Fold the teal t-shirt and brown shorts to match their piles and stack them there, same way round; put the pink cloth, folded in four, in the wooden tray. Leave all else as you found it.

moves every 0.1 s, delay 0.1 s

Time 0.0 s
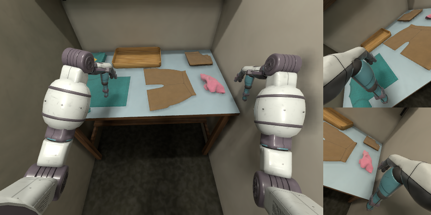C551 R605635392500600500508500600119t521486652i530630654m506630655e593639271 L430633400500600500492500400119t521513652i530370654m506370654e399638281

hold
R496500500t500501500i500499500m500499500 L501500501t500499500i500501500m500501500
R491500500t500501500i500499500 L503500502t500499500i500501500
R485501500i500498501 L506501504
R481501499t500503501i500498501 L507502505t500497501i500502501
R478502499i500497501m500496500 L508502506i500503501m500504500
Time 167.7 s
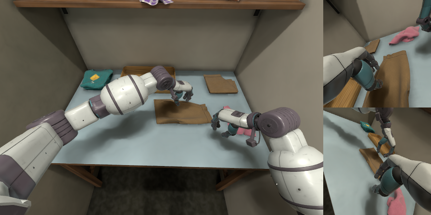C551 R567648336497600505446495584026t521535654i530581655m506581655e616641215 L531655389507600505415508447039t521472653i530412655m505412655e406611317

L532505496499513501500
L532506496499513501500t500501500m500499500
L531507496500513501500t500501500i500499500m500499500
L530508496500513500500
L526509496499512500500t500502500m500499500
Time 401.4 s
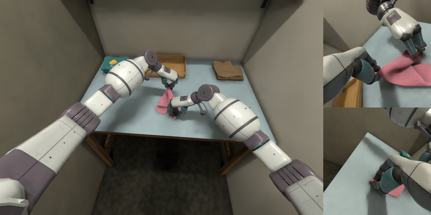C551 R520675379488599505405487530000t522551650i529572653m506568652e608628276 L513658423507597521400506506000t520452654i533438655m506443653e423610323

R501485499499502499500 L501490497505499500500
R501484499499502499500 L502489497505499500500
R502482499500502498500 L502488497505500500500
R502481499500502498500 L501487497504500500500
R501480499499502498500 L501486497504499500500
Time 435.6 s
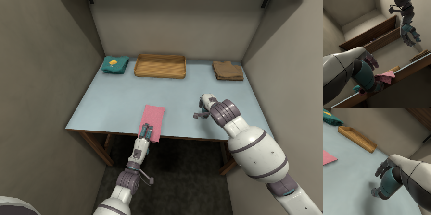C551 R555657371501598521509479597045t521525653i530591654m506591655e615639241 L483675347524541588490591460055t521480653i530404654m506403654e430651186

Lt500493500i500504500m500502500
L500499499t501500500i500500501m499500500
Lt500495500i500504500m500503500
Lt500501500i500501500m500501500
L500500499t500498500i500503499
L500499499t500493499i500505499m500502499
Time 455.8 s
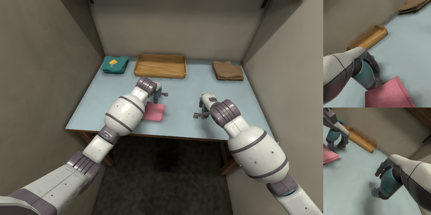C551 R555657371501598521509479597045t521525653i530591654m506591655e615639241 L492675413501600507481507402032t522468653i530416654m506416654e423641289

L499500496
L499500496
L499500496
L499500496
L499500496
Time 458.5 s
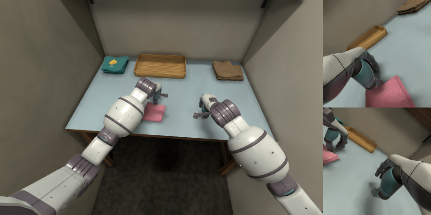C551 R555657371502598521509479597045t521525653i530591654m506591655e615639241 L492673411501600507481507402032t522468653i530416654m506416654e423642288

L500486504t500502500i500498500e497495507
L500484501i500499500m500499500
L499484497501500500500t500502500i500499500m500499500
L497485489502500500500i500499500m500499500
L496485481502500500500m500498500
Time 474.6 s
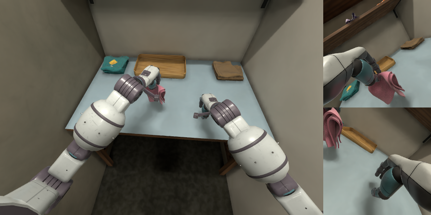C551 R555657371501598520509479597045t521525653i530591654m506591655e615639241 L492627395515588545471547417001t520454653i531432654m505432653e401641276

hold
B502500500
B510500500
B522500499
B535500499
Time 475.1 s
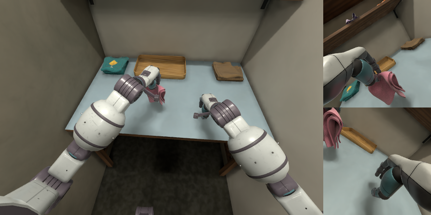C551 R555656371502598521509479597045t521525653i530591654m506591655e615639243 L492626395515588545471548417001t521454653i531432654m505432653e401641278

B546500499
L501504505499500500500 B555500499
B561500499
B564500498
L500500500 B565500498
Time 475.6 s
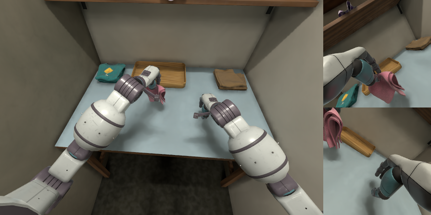C551 R555657371502598521509479597045t521525653i530591654m506591655e615639241 L492627395515588545471547417001t521454653i531432654m505432653e401641276

B564500498
B561500499
B555500499
B546500499
B536500499
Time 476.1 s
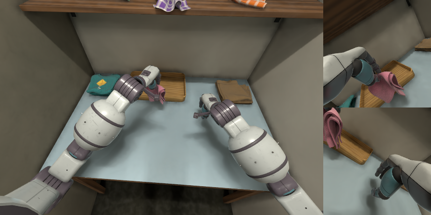C551 R555657370501598520509480598045t521525653i530591654m506591655e615639240 L492627394515588544471547416001t521454653i531432654m505432653e401641275

B524500499
B511500500
hold
hold
hold
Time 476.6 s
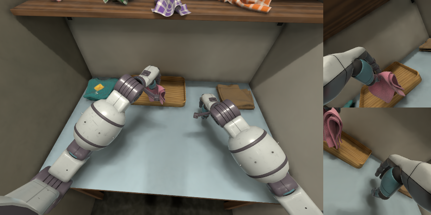C551 R555657371501598520509480597045t521525653i530591654m506591655e615639241 L492627395515588545471547417001t521454653i531432654m505432653e401641276

hold
hold
hold
hold
hold
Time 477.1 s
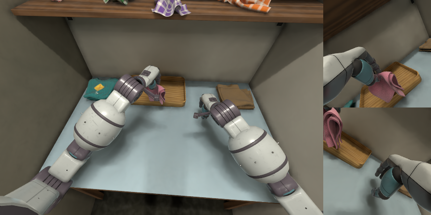C551 R555657371501598520509479597045t521525653i530591654m506591655e615639241 L492627394515588545471547417001t521454653i531432654m505432653e401641276

hold
hold
hold
hold
hold
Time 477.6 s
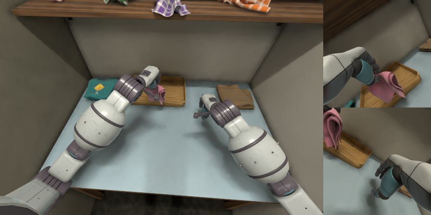C551 R555657371501598520509479597045t521525653i530591654m506591655e615639241 L492627394515588545471547417001t521454653i531432654m505432653e401641276

hold
hold
hold
hold
hold
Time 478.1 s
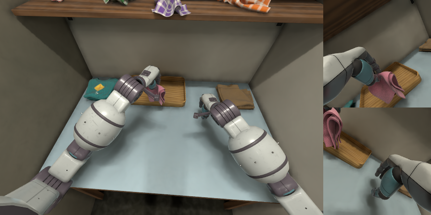C551 R555657371501598521509479597045t521525653i530591654m506591655e615639241 L492627394515588545471547417001t521454653i531432654m505432653e401641276

hold
hold
hold
hold
hold
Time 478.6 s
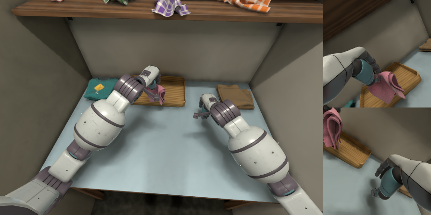C551 R555657371501598521509479597045t521525653i530591654m506591655e615639241 L492627394515588545471547417001t521454653i531432654m505432653e401641276

hold
hold
hold
L501500502500502500500
L501500504500504500500
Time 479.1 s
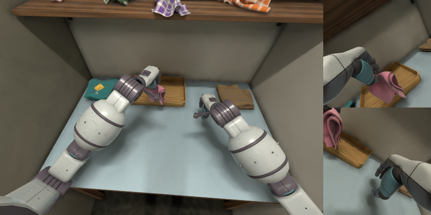C551 R555657371501598521509479597045t521525653i530591654m506591655e615639241 L492627395516588544470547417001t521454653i531432654m505432653e401641277

L501500506500505500500
L502500507499506500500
L503500507499507500500
L503500507500507500500
L503501508500507500500
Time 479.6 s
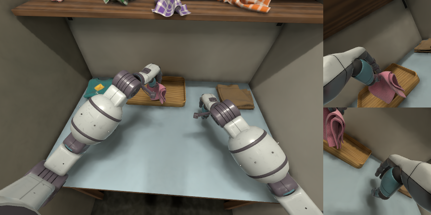C551 R555657371502598521509479597045t521525653i530591654m506591655e615639241 L494627398520589542461546421001t521454653i531432654m505433653e396636281

L503501508499508500500
L503500509499509500500
L503500510500509500500
L504500511500510500500
L504500510499511500500
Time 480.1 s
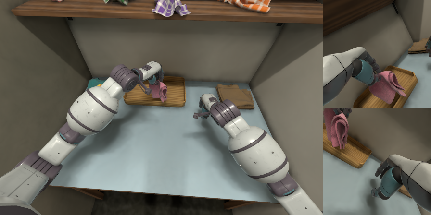C551 R555657371502598520509479597045t521525653i530591654m506591655e615639241 L496627403525589538448545427001t521453653i531432654m505433653e391629288

L504500511499511500500
L504501511499511499500
L505501511499511499500
L505501512499512500500
L506501512499512500500t502477491
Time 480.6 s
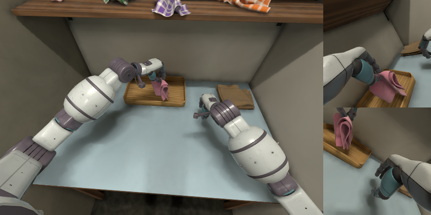C551 R555657371502598521509479597045t521525653i530591654m506591655e615639241 L499628409532590530434544439000t522453653i531432654m505433653e387619298

L507501513499513500500
L508501513499513500500m501505498
L508500514500514501500
L509501514500515501500
L511501515499515501500
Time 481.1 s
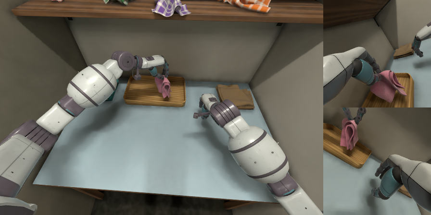C551 R555657371502598520509479597045t521525653i530591654m506591655e615639241 L503628414536590522422543455000t522453653i531432654m506434653e390612307

L512501516499514501500
L512501515499515501500
L511502514499515501500
L510502514500515501500
L509503512500515502500i499516494
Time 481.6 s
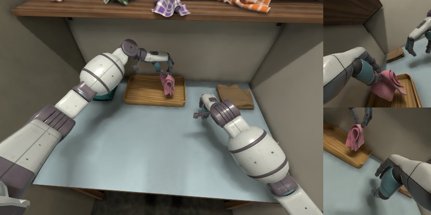C551 R555657371502598520509479597045t521525653i530591654m506591655e615639241 L510630422540591509411541480000t523453653i530432654m506434653e407606321

L508503510500515502500
L506505507499513501500
L503508504499509501500t501476491
L502514503500504501500
L501518502m500504498e506500502
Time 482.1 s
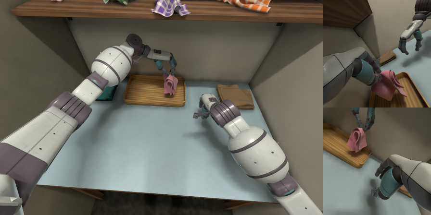C551 R555657371502598520509479597045t521525653i530591654m506591655e614639241 L512634426540592501408540497000t524453653i531432655m506435653e419601328

L501521500
L499520501
L496519501
L491517501
L487515501
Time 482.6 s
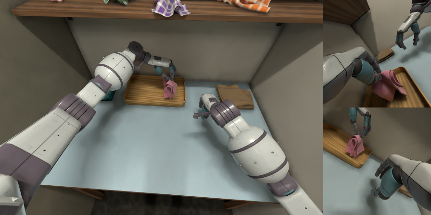C551 R555657371501598520509479597045t521525653i530591654m506591655e614639241 L511644426539592501408539497000t524453653i531432655m506435653e420604327

L484515501
L484514501
L485514501
L486514501
L486513501
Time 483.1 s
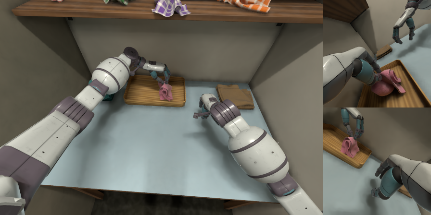C551 R555657371501598520509479597045t521525653i530591654m506591655e615639241 L503652427539592501408539497000t524453653i531432655m506435653e419605326

L486513501
L486513501
L486513501
L486512501
L487512500
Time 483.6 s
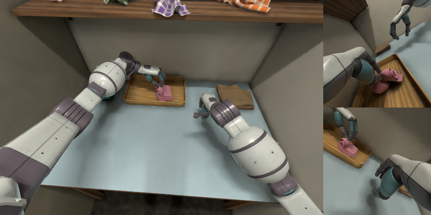C551 R555657371501598521509479597045t521525653i530591654m506591655e615639241 L495659427539592501408539497000t524453653i531432655m506435653e418606325

L487511500
L487510501
L487509501
L488509501
L489509501500500501500
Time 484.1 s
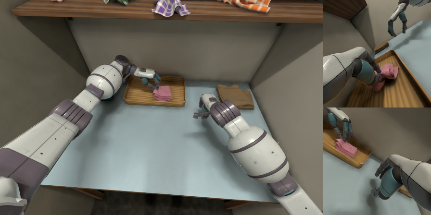C551 R555657371501598521509479597045t521525653i530591654m506591655e615639241 L488664428539592501408539497000t524453653i531432655m506435653e418607324

L490507501
L490506501e496496502
L490507500500500501500
L490506500
L491505501
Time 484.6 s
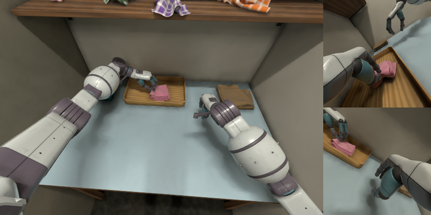C551 R555657371501598520509479597045t521525653i530591654m506591655e615639241 L483668428538592501408538497000t524453653i531432655m506435653e416606325

L491505501
L492505501
L492505501500500501500
L493503501
L493503500
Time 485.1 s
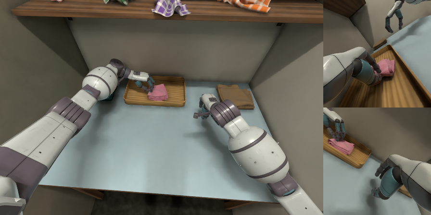C551 R555657371501598521509479597045t521525653i530591654m506591655e615639241 L479670428538593501407538497000t524453653i531432655m506435653e417605325

L494503500
L495503501
hold
hold
hold
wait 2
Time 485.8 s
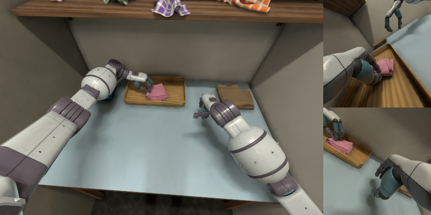C551 R555657371501598521509479597045t521525653i530591654m506591655e615639241 L477671429538593501407538497000t524453653i531432655m506435653e417605326

L502499500
L504498500
L505496499
L506495499
L507494499
L508494500500500499500
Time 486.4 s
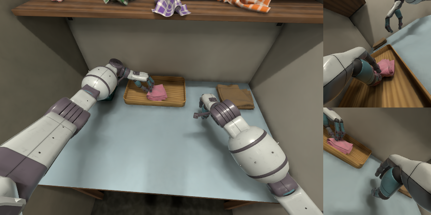C551 R555657371501598521509479597045t521525653i530591654m506591655e615639241 L479669428537593501407537497000t524453653i531432655m506435652e416605325

L508494500
L508493499
L508491499
L508490499500500499500
L509490499
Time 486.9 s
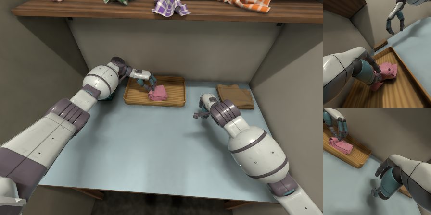C551 R555657371501598521509479597045t521525653i530591654m506591655e615639241 L484665428538592501408538497000t524453653i531432655m506435652e416606324

L509490499500500499500
L509488499500500499500
L508486499
L508485499500499498500
L509484498
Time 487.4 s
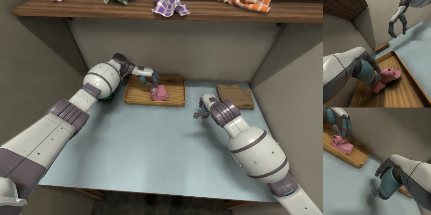C551 R555657371501598521509479597045t521525653i530591654m506591655e615639241 L488658428539592501408539497000t524453653i531432655m506435652e414606324

L508484497500499498500e492500498
L507482498
L504483498500498499500
L503483498500497498500
L502483498500496498500
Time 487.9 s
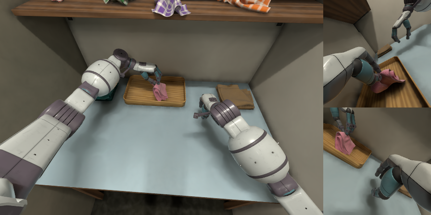C551 R555657371501598521509479597045t521525653i530591654m506591655e615639241 L492649426542591503409542494000t524453653i531432655m506435652e410606322

L502482498501495498500
L501482497501493498500
L500483496500493498500
L500482496500493498500
L500482497500493498500
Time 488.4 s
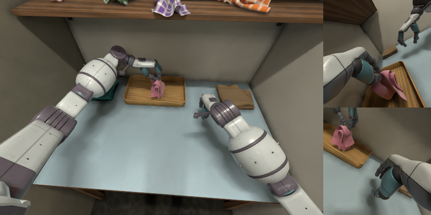C551 R555657371501598520509479597045t521525653i530591654m506591655e615639241 L493640425544590508412544484000t523453653i531432655m506435652e402608317

L500484496501493497500
L500483497501493497500e484501491
L500483496500493498500
L500483496500493498500
L500484496501492498500
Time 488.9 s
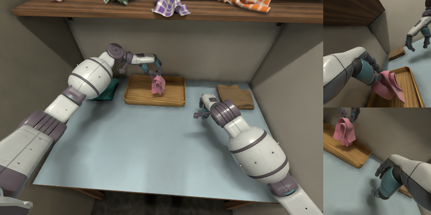C551 R555657371501598521509479597045t521525653i530591654m506591655e615639241 L493630424545588514416547473000t523453653i531432655m506435653e394609313

L500484496501491498500
L499484496501491498500
L499485495501491498500
L499486495501491499500
L499486496502491499500
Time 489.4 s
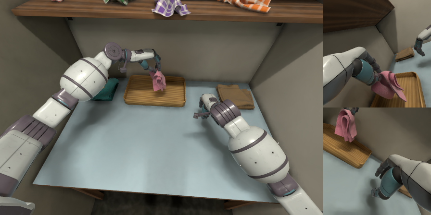C551 R555657371501598521509479597045t521525653i530591654m506591655e615639241 L492622422545586523423550460000t522453653i531432655m506435653e387609308

L499486496502491499500
L499487495501491499500
L499487496501492499500
L499488496501492499500
L499489496501492499500e493499495
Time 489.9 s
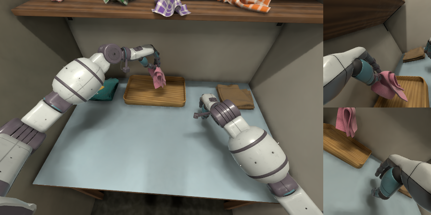C551 R555657371501598521509479597045t521525653i530591654m506591655e615639241 L491615420542585531431552451000t522453653i531432655m506435653e382608305

L498489496501493499500e494499495
L498489496501493499500m501505498
L499490496501493499500
L499491497501494499500
L499492498501495499500
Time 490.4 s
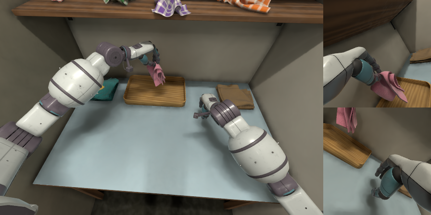C551 R555657371501598520509479597045t521525653i530591654m506591655e615639241 L491609418539584538439554442000t522453653i531432655m506434653e380609302

L499493497500495499500
L498493498500495500500
L499493498501496500500
L499495498501497500500
L500498499500498500500
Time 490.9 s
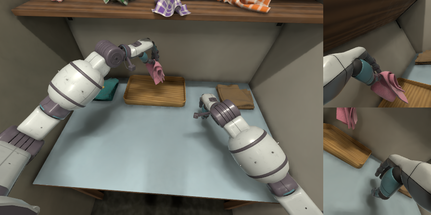C551 R555657371501598521509479597045t521525653i530591654m506591655e615639241 L490605417537583542445556438000t521453653i531432655m506434653e381612300

L500498500
Li498516493
hold
hold
hold
